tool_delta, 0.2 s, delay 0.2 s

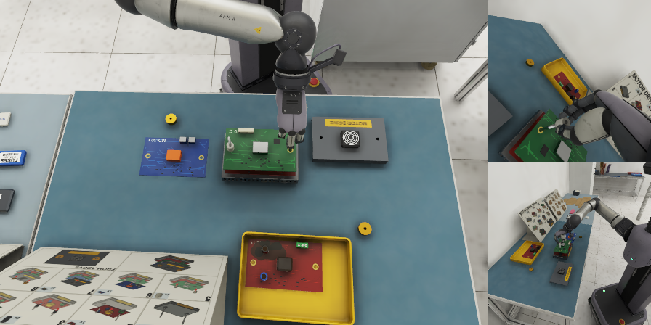R 70 631 305, 0 100 0, -5 0 -100, 7, tips 12 29 105, 20 48 106, 5 49 105, -8 36 47. Base. Camera 775, -4 93 36, 100 5 0

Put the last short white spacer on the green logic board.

R500500512500500500493t501513496i498492497m500495498r500500500 B500500500
